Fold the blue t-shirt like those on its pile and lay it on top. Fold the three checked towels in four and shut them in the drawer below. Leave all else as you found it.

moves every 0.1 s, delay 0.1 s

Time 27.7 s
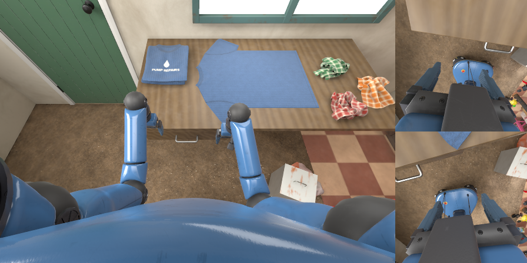C562 R538685336500600500600500495094e552651261 L446684347500600500600500495094e448650272

hold
B502497500
B507490500
B514480500
B520469500
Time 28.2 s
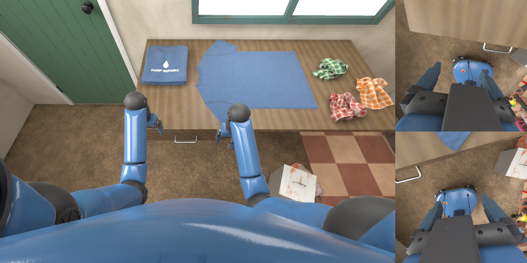C562 R539685336501600500600499495094e554651262 L447683348501600500600499495094e450650273

B526461500
B530455500
B533451500
B535449500
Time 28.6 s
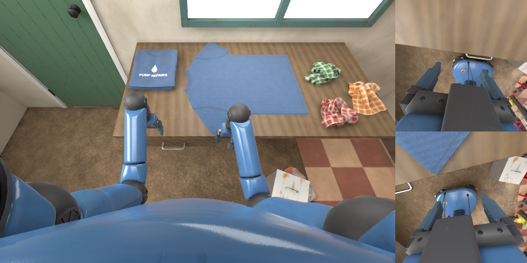C562 R538686335500600500600500495094e552651261 L446683347500600500600500495094e447650271

B534450501
B533452501
B530456500
B526461500
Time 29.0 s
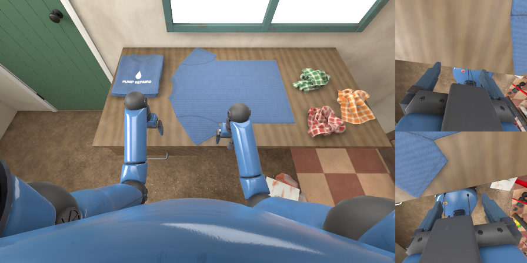C562 R538686335500600500600500495094e552651260 L446684347500600500600500495094e447650271

B520469500
B514478500
B508488500
hold
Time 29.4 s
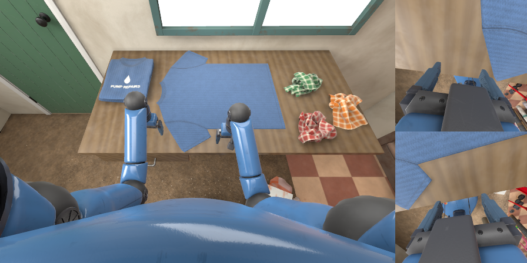C562 R537686335500600500600500495094e551651260 L446683347500600500600500495094e446650271

hold
hold
hold
hold
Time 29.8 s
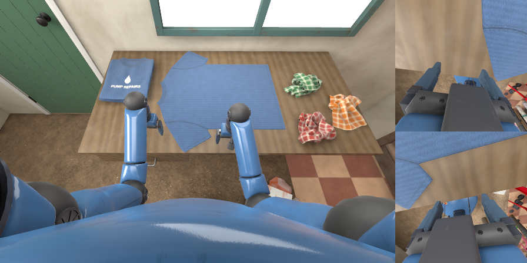C562 R538685336500600500600500495094e553651261 L447684348500600500600500495094e448650272

hold
hold
hold
hold
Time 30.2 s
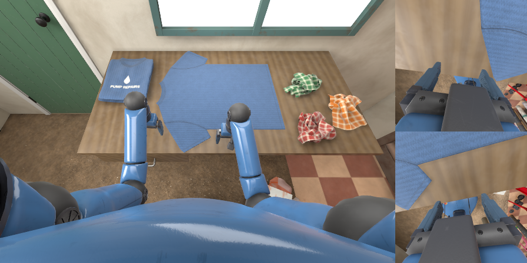C562 R538686335500600500600500495094e552651261 L446684347500600500600500495094e447650271

hold
R506500502500497500500 L503500499500503500500
R512500505500493500496 L506500499500507500496
R515500506500491500500 L508501498500509500500
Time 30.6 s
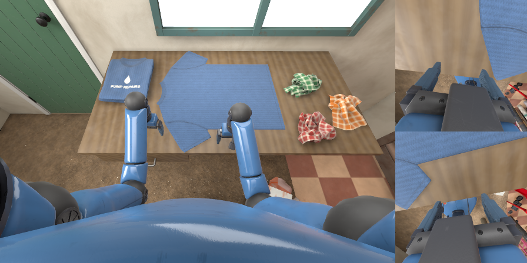C562 R540685337500600500600500500094e553651261 L448684347500600500600500490094e448650271

R515501507500491500494 L509501498500510500494
R517501507500490500500 L509501498500511500500
R518500508500489500497 L509501497500512500497
R520500509500488500500 L510501497500513500500
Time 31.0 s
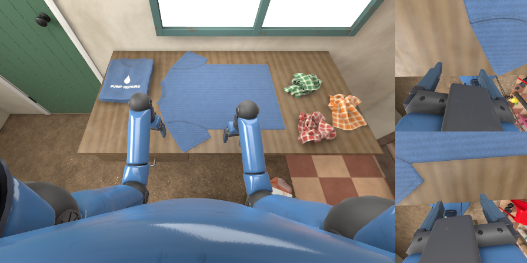C562 R548686340500600500599500516085e554651264 L452684346500600500596500474085e449650270

R522500509500487500496 L512501497500514500496
R523500510500486500500 L513501497500515500500
R524501510501485499497 L513501497500515500497
R525501511501485499500 L513501497500516500500
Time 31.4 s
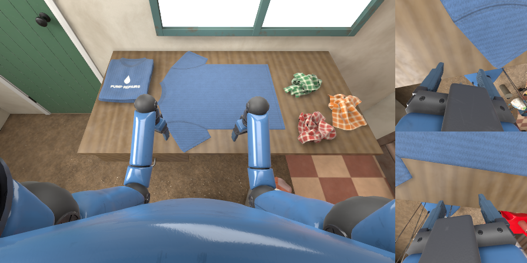C562 R558686344500600500593500536078e556650267 L457685345500600500588500453078e450651269

R525501511500485500496 L513502496500517500496
R526500511500484500500 L514502496500517500500
R527500512500483500496 L514501497500517500496
R528500512500483499500 L515501497500517500500
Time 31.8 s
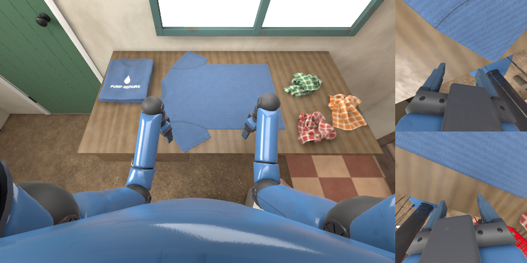C562 R569687349499600500581501558070e559648272 L463685343500600500573501432070e451651268

R528501512500484499497 L515501497500518499497
R528501512500484500500 L514502496500518499500
R527500512500483500496 L514502496500518500496
R527500512501483500500 L515501496500518500500
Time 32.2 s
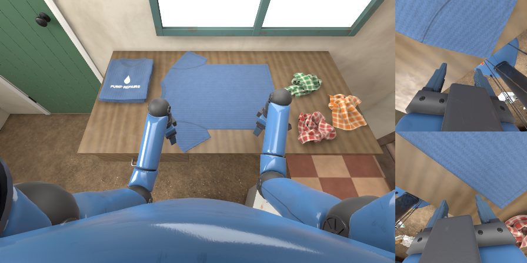C562 R582687354500600499564501577063e564645279 L469686342500600500551500414063e452651267

R528501512501483500497 L515501497500517500497
R527501511500484499500 L514501497500517500500
R526500511500484499496 L514501497500517500496
R525500511500485500500 L513502497500516500500
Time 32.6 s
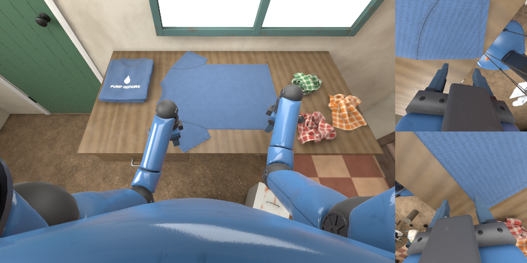C562 R594688359500600500543500590056e569642285 L476687340500600500527500404056e453651267

R524500510500486500497 L513502497500515500497
R523500510501486500500 L512501497500514500500
R522500510501486500500 L511500497500514500500
R520500509500487499500 L511500497500513500500
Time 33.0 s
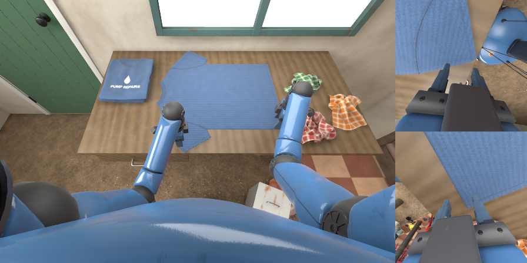C562 R604688364499600500522500598053e574638290 L481688339500600500505500400053e454651267

R519500508500489499496 L510501497500513500496
R517500507500490500500 L509501498500512499500
R516500507500490500500 L508501498499510499500
R515500506501491500500 L508501498500509500500
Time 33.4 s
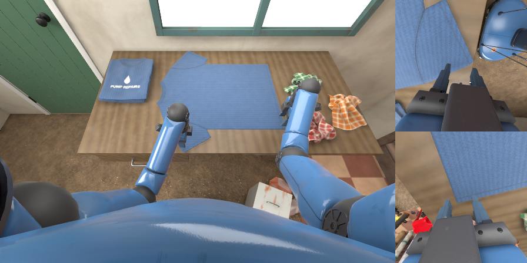C562 R612688367500600499506501600049e579634295 L485688338500600500487500401049e455651267

R512500505501493500500 L507500498500508500500
R507500502500496500500
R502499501500499499497 L501500500500501500497
R500499500500500499497 L500500500500500500497
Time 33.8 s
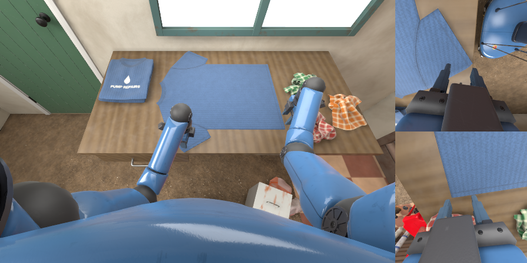C562 R615688369500600500499500600049e581632296 L487688338500600500479500402049e456651267

R499500499500500500497
R500500499500500500497
hold
hold
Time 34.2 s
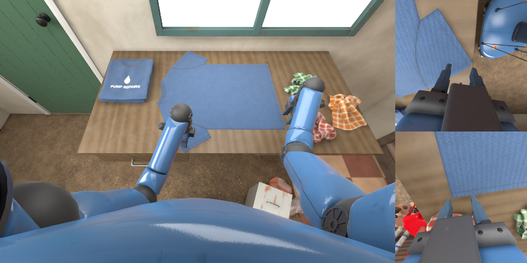C562 R615688368500600500499500600046e581632296 L487688338500600500479500402046e456651267

hold
R498506501 L500506500
R497513501 L499513500
R496517500 L499517500
R496518500 L500519500
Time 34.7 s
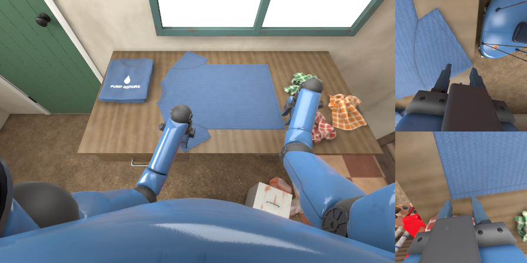C562 R615692369500600500499500600046e580632296 L487692338500600500480500402046e456651266

R497518501 L500518500
R498516501 L499516500
R499513500 L499514500
R499511499 L500511499
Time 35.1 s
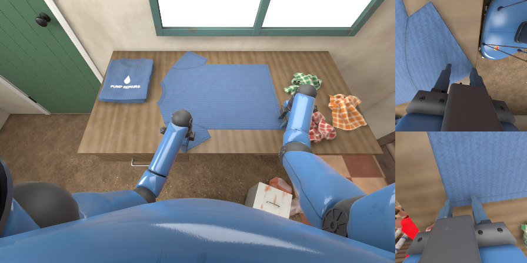C562 R613700369500600500499500600046e580632297 L487700338500600500480500402046e455651265

R500508500 L500508499
R500506500 L500506499
hold
hold
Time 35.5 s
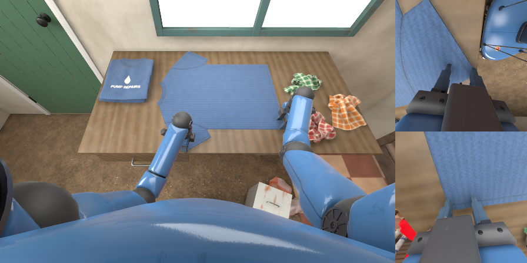C562 R614702370501600501499499600046e581631298 L487702339500600501480501402046e455651266

hold
R499505499499500501497 L500505499500500500497
R499503499499500501494 L500503499500500500494
hold
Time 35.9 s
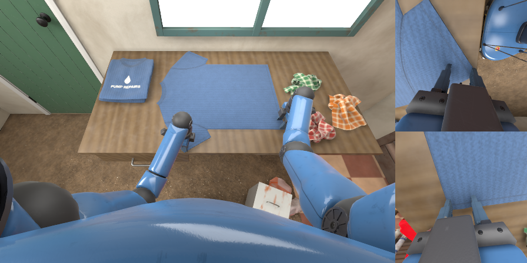C562 R614701370500600500499500600046e580631298 L487701339501600501480501402046e455651266

R500502500 L500502500
R500502499500500500493 L500502500500500501490
hold
hold
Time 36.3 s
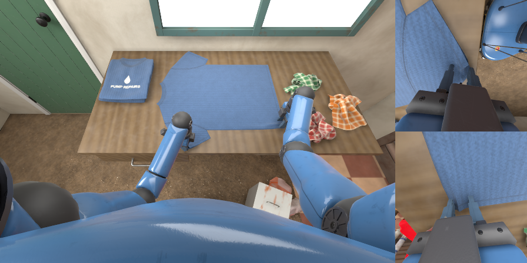C562 R614701369500600501499499600033e580632297 L487701338500600500480500402032e455651266

L500502500500500500503
R499502499499500500493 L500502500500500500495
hold
hold
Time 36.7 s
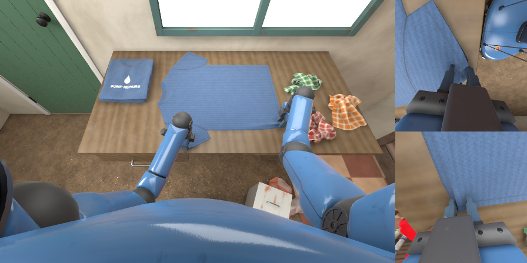C562 R613701369501600500499500600026e580632297 L487701338500600500479500402034e455651265

hold
hold
hold
R500503499500500501493 L500502499500500500492
hold
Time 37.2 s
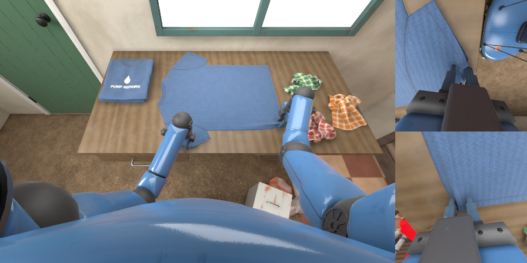C562 R613701369500600500499500600026e580632297 L487701338500600500479500402021e455651265

hold
R500502499499500500500
R500502499499500500493 L500502500499500500494
hold
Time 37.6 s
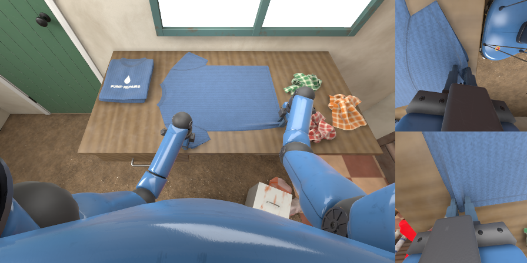C562 R613701369500600500499500600014e580631297 L487701338500600500479500402014e455651265

hold
R500503500500500500495 L500502500500500500495
hold
hold
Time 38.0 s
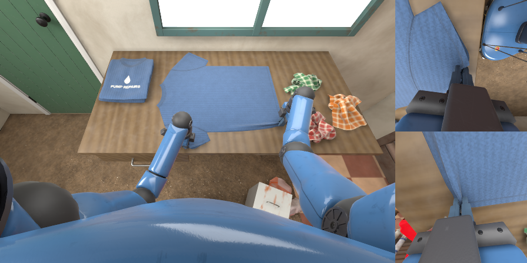C562 R614701369500600501499499600008e580631297 L487701338501600500479500402008e455651266

L500502500500500501495
hold
hold
hold
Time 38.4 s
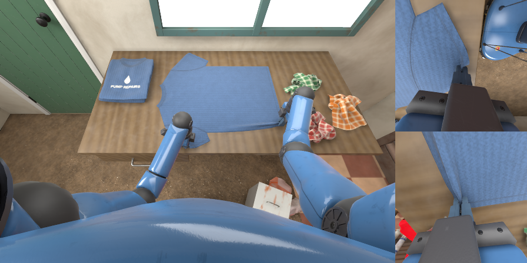C562 R614701369500600501499499600008e580631297 L487701338500600500479500402003e455651266

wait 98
R500500498 L500500498
R499497497 L500496497
R500494496 L500493496
R500492496500500500495 L499492496
R500493494 L499492494
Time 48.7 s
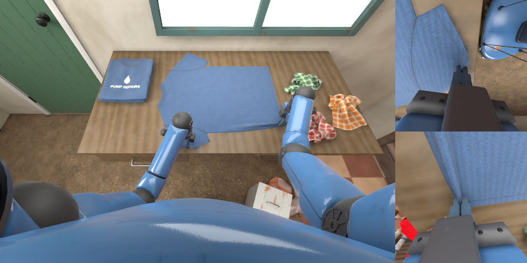C562 R613700368500600500499500600007e579633295 L487699336500600500479500402003e454651264

R499494493 L499493493
R500496492 L500496492
R500497491 L500497491
R500498489 L500497489
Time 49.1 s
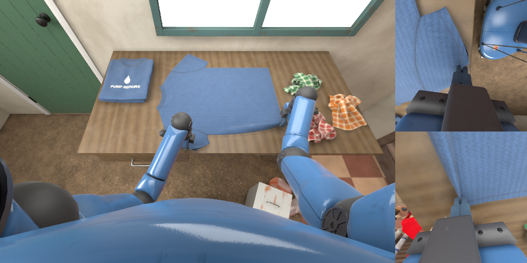C562 R613697365500600500499500600004e579636292 L487697334500600500479500402003e454652262

R500498487 L499497488500499500500
R500498486 L499497486
R500498485 L500497484
R499498483 L500498483
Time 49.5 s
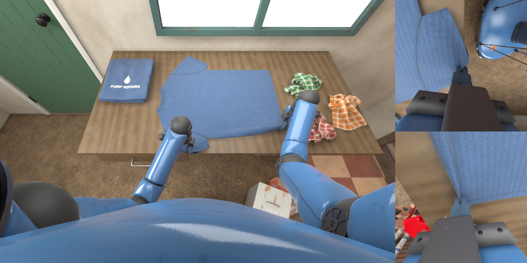C562 R613697359500600501499499600004e577639287 L487696328500600500480500402003e452652257

R500499482 L500498482
R500499480 L500498481499499500500
R500499479 L500498479
R500499478 L500498478
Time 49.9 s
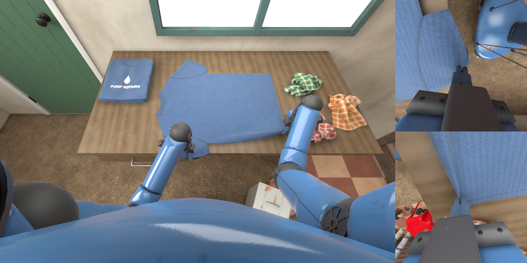C562 R613696351500600501499499600004e575643279 L487695320500600500481500402003e449653251

R500499478 L500499477
R500499477 L500499477
R500499476 L500499477500499500500
R500499477 L500499477
